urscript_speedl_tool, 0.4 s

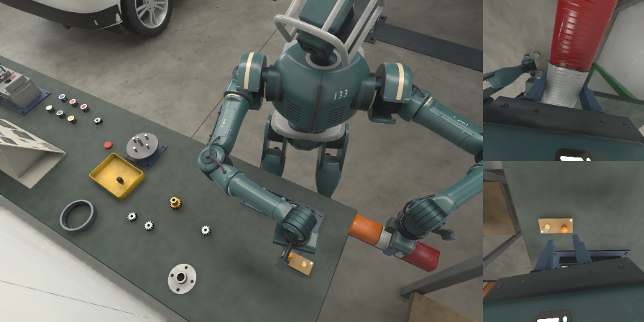R 97 848 238, 1 100 0, -96 1 29, 35. L 383 850 254, 0 100 2, -49 1 -87, 57. Base. Camera 975, -5 84 54, 100 6 0

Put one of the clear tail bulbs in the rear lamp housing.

speedl(in_tool([0.018, -0.111, 0.090, 0.00, 0.00, -0.12]), a=5) # right
rq_move(174) # right
speedl(in_tool([0.000, 0.000, 0.000, 0.00, 0.00, 0.00]), a=5) # left
rq_move(145) # left
set_base([0.000, 0.000, 0.000])
